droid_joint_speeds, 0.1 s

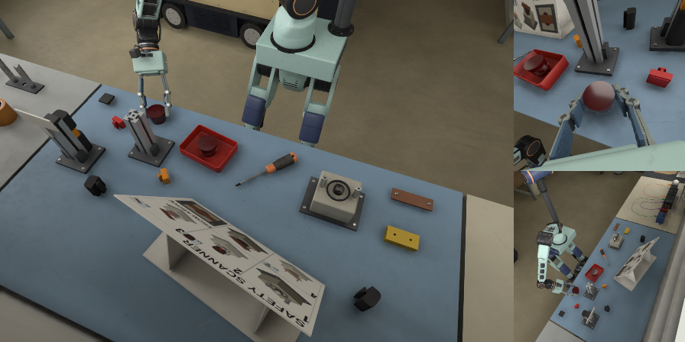R joints 49 51 -24 107 79 72 26, 396 -337 834, 68 36 -64, 46 -89 0, 57. Torso joints 323. Base. Camera 922 234 1573, -49 -20 -84, -37 93 0

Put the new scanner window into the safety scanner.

[-0.02, -0.07, -0.02, 0.03, -0.03, 0.01, 0.05, 0.65, 0.001, 0.000, 0.000, 0.00]
